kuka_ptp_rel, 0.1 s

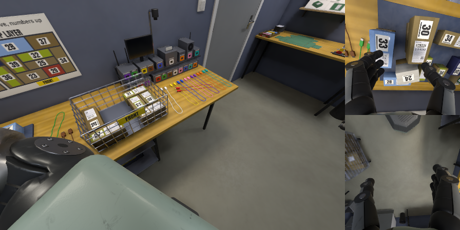R joints 164 38 -141 108 -83 51 75, 438 -304 395, 0 0 -100, 48 88 0, 126, tips 0 -75 145, 23 74 147, 0 74 147, -23 74 147. L joints 32 140 -98 76 -48 46 22, -111 797 228, -9 4 -100, -93 36 9, 86, tips 0 53 145, 23 -51 147, 0 -51 147, -23 -51 147. Torso joints 691. Base. Head 29 49. Camera 120 39 615, 58 32 -75, 48 -88 0

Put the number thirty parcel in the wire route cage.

L: PTP_REL {A1 2.20, A2 -0.69, A3 -3.61, A4 -2.79, A5 1.20, A6 1.68, A7 -1.80}
L: GRIP(86.2)
